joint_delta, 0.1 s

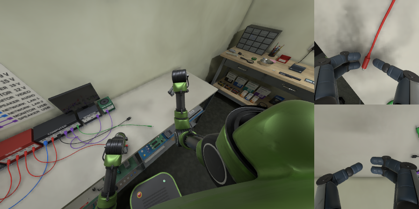R joints 16 24 117 -21 -102 -135, 584 -380 1045, 27 12 -96, -39 92 0, 16, tips 0 -17 130, 12 16 130, -12 16 130. L joints -27 -11 126 -12 -74 -164, 420 72 853, 4 -1 -100, 98 -18 4, 24, tips 0 21 130, 12 -20 130, -12 -20 131. Torso joints 600. Base. Head -24 50. Camera 103 -32 1601, 58 -26 -77, -41 -91 0

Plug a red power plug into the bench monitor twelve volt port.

R500500500500500500499t500500500i500501500m500500500 L500497496499508502501t500501500i500500500m500500500 B500500500
